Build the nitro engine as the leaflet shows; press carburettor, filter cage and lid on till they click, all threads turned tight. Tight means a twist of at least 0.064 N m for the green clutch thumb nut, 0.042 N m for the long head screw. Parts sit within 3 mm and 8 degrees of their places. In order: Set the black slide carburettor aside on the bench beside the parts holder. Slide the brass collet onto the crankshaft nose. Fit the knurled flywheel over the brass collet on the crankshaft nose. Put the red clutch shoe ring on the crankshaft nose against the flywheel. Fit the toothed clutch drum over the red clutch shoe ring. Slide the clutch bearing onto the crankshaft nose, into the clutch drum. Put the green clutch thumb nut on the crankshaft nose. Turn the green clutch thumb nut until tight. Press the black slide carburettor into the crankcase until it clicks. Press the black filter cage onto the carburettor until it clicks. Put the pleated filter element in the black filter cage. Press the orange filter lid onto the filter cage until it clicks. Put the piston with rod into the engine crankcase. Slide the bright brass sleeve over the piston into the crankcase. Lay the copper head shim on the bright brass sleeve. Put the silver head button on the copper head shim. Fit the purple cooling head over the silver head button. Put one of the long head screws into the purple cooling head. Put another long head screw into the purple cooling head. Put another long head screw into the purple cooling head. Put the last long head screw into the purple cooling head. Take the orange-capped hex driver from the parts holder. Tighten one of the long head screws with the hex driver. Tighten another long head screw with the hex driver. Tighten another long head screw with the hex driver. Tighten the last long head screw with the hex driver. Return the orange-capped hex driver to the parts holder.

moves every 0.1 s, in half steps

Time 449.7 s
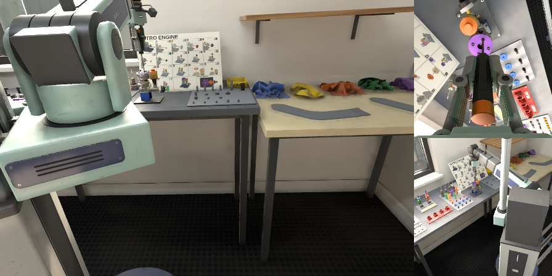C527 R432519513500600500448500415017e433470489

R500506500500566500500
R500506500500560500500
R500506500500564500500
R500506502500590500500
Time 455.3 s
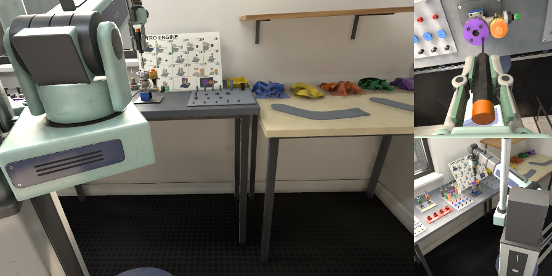C527 R432519513500600500599500485017e433469489

hold
R500506500500506500500
R500510500500520500500
R500512500500560500500
R500508500500606500500
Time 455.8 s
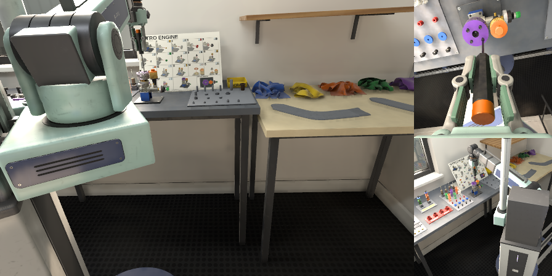C527 R432519513500600500597500476017e433470489

R500506500500642500500
R500506500500660500500
R500506498502668500500
R500506498502670500500
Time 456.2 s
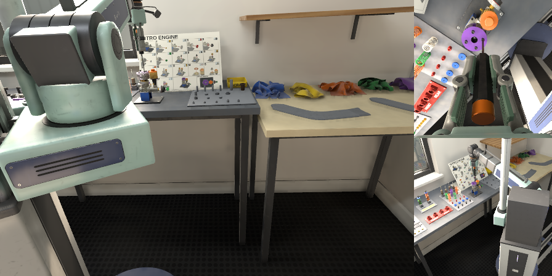C527 R432519513500600500553500415017e433470489

R500506500500672500500
R498506500500672500500
R498506502500672500500
R498506502500670500500
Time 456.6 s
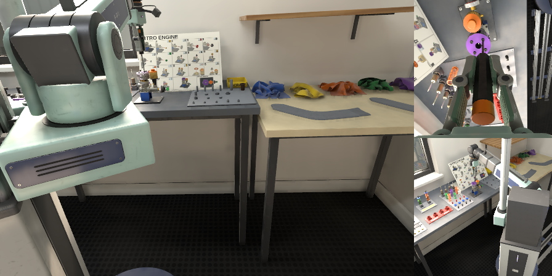C527 R432519513500600500477500403017e433470489

R498506502500670500500
R500506502500672500500
R500506500502672500500
R500506500502672500500
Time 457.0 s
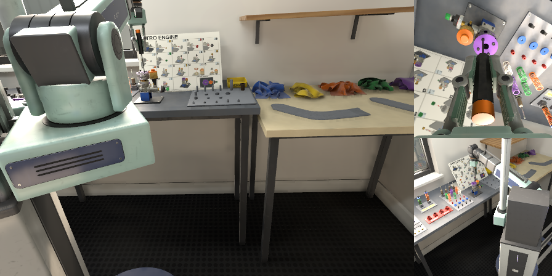C527 R432519513500600500410500457017e433470489

R500506500502672500500
R500506502500672500500
R500506502500672500500
R500506500500672500500
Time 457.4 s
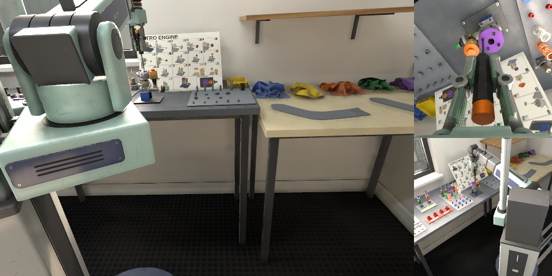C527 R432519513500600500416500554017e433470489

R500506500500672500500
R500506500502672500500
R500506500502670500500
R500506500500670500500
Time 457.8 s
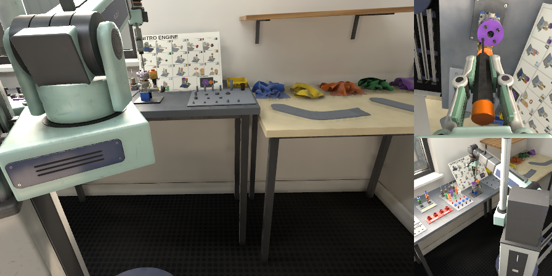C527 R432520513500600500490500599017e433470489

R500506500500672500500
R500506500500672500500
R500506500500672500500
R500506500500660500500
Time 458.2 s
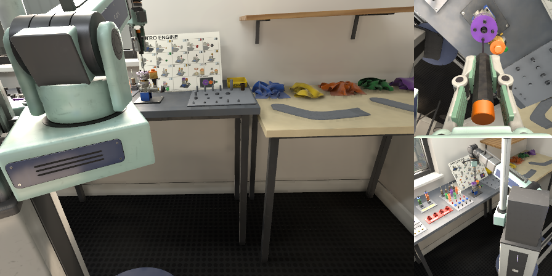C527 R432520513500600500571500570017e433470489

R500500500
R500494500500544500500
R500494500500464500500
R500494500500402500500
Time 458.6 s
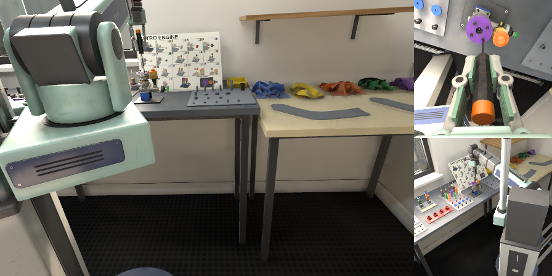C527 R432519513500600500592500538017e433470489

R500496500500360500500
R500498500500342500500
R500500500500334500500
R500500500500332500500
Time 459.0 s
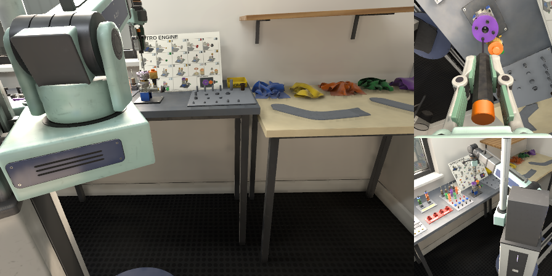C527 R432519513500600500540500592017e433469489

R500500500500332500500
R498500500500332500500
R498500500498332500500
R498500500498332500500
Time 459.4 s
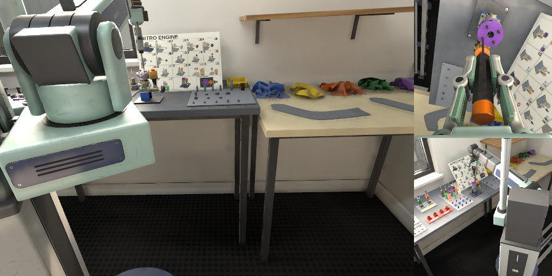C527 R432519513500600500454500589017e433469489

R500500498498332500500
R500500498500332500500
R502500498500332500500
R500500500500332500500
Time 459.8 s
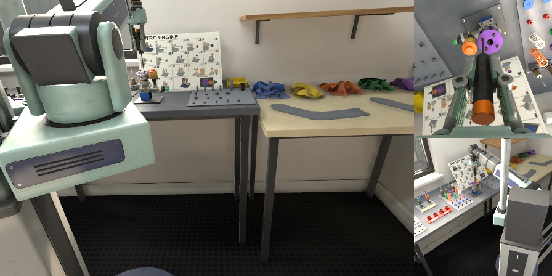C527 R432519513500600500402500521017e433470489

R502500500500332500500
R500500500500330500500
R502500500500330500500
R500500500500330500500
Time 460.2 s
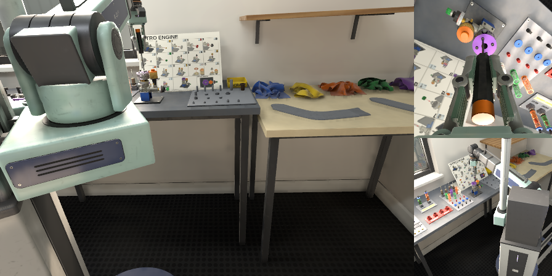C527 R432519513500600500422500437017e433470489

R502500500500332500500
R500500500500332500500
R500500500500332500500
R500500502500332500500
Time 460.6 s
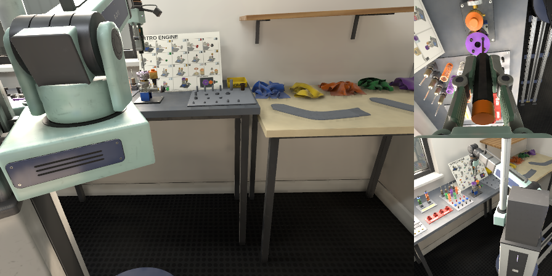C527 R432519513500600500500500400017e433470489

R500500502500332500500
R500500502500332500500
R500500500500330500500
R500500500500338500500
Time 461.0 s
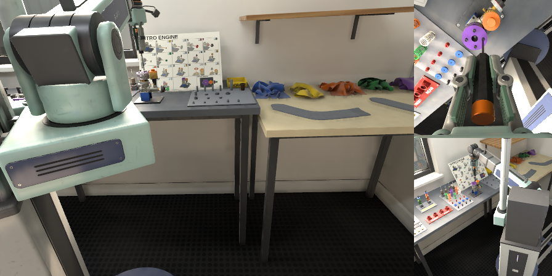C527 R432519513500600500578500437017e433470489

R500500500500380500500
hold
R500498500500470500500
hold
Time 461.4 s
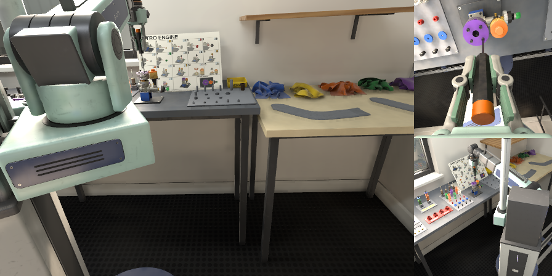C527 R432519513500600500599500483017e433470489

R500498500500496500500
R500500500
hold
hold
R500506500500506500500
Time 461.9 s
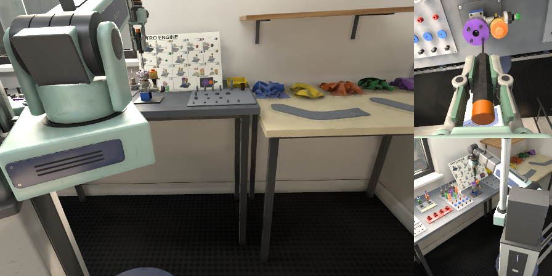C527 R432519513500600500599500485017e433469489

R500510500500518500500
R500510500500560500500
R500506500500606500500
R500504500500642500500
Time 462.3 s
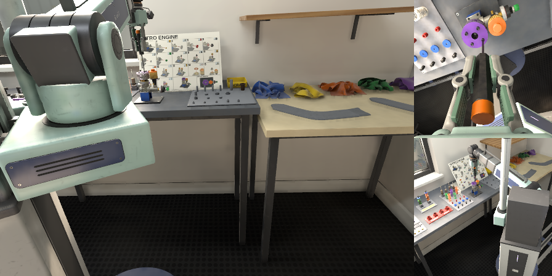C527 R432520513500600500592500462017e433470489

R500502500500660500500
R500502500500666500500
R500502500500668500500
R498502500500670500500
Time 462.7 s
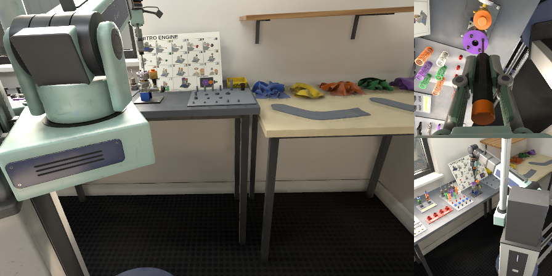C527 R432520513500600500522500402017e433471489

R498502500500670500500
R498502500500670500500
R498502500500664500500
R500502500500636500500
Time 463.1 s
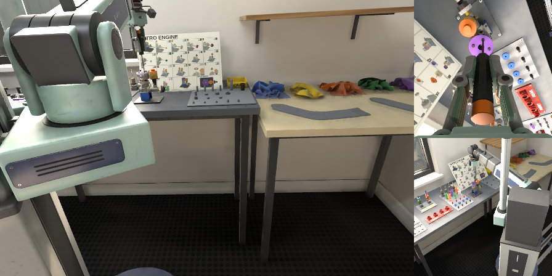C527 R432520513500600500438500421017e433471489

R500502500502604500500
R500502500502578500500
R500502502500566500500
R500502502500560500500
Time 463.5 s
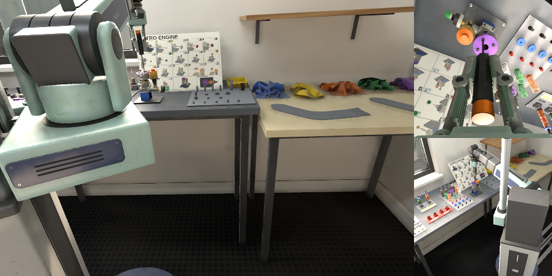C527 R432520513500600500410500456017e433471489

R500502502500562500500
R500502500502590500500
R500502500502622500500
R500502500502648500500
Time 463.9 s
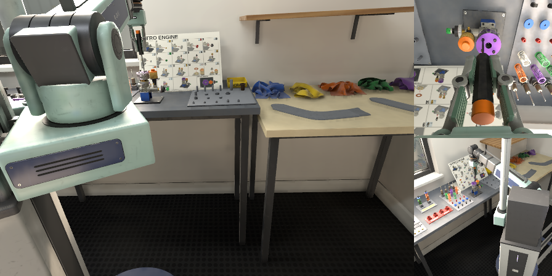C527 R432520513500600500400500503017e433471489

R500502502500662500500
R500502502500668500500
R500502502500670500500
R500502500502670500500
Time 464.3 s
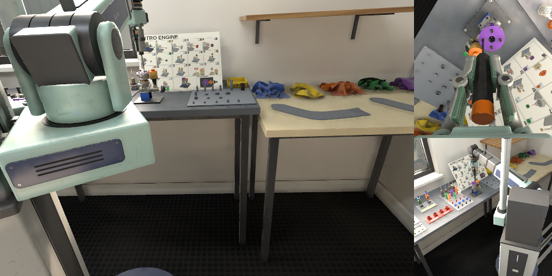C527 R432520513500600499439500579017e433471489

R500502500502670500500
R500502500502670500500
R500502500500670500500
R500502500500670500500
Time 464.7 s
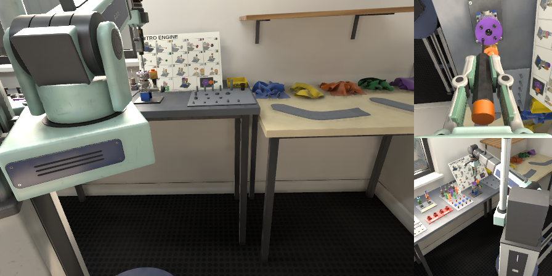C527 R432520513500600500523500597017e433471489

R500502500500670500500
R500502500500670500500
R500500500500660500500
R500496500
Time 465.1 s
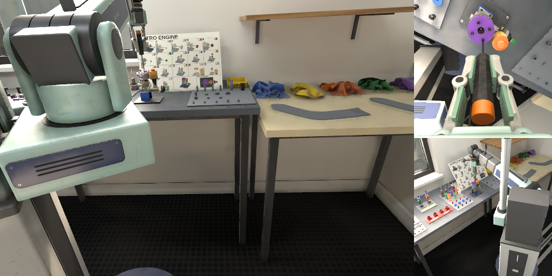C527 R432520513500600500590500545017e433471489

R500490500500542500500
R500490500500462500500
R500490500500400500500
R500496500500360500500
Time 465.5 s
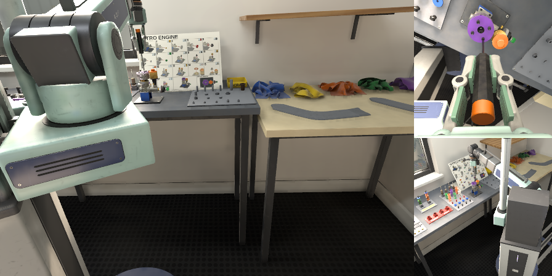C527 R432519513500600500581500558017e433470489

R500498500500342500500
R500500500500334500500
R500500500500332500500
R500500500500332500500
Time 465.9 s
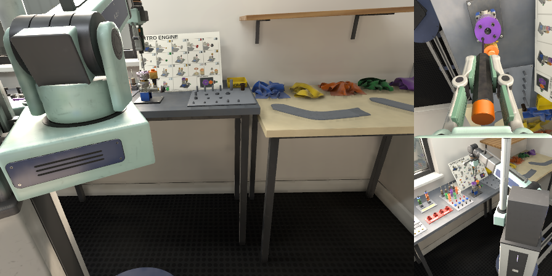C527 R432519513500600500508500600017e433470489

R500500500500332500500
R500500500500332500500
R500500500500332500500
R500500500500332500500
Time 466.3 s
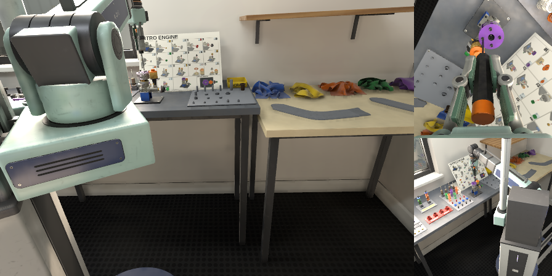C527 R432519513500600500428500569017e433470489

R500500500500332500500
R500500500500332500500
R500500500500330498500
R500500500500330498500
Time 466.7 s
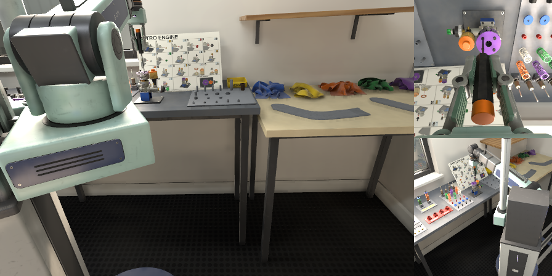C527 R432519513500600500401500488017e433470489

R500500500500330498500
R500500500500332500500
R500500500500332500500
R500500500500332500500
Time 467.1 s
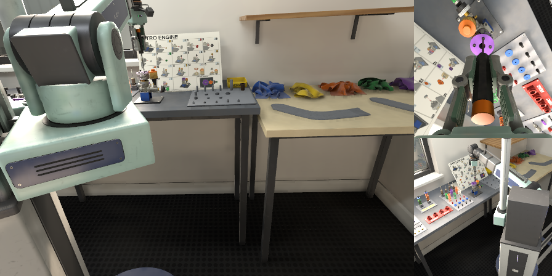C527 R432519513500600500447500415017e433470489

R500500500500332500500
R500500500500332500500
R500500500500332500500
R500498500500330500500
